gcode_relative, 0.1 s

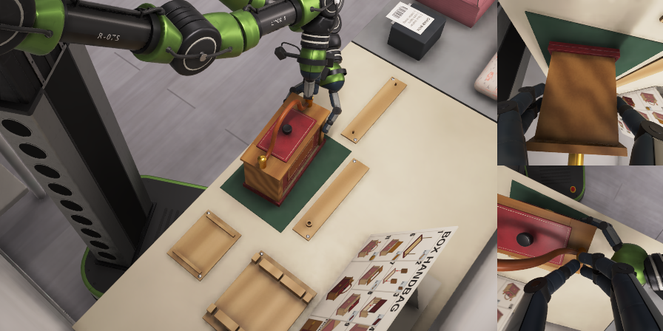R 457 179 984, 0 0 -100, -4 100 0, 0, tips 0 -9 146, 12 6 145, -12 7 146. L 455 182 871, -27 -76 -59, 94 -33 0, 95, tips 0 56 146, 12 -56 147, -12 -56 147. Base. Camera 551 -636 2039, -15 48 -86, 97 24 -4

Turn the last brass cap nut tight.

T1 G91 G1 X0.3 Y0.3 Z-0.1 A0.0 B0.1 C3.0 S0.0
T2 G91 G1 X0.0 Y0.0 Z0.0 A0.0 B0.0 C0.0 S79.5
T2 M100 (thumb) 0.0 1.7 -0.9
T2 M100 (index) 0.0 -1.1 -0.8
T2 M100 (middle) 0.0 -1.1 -0.8
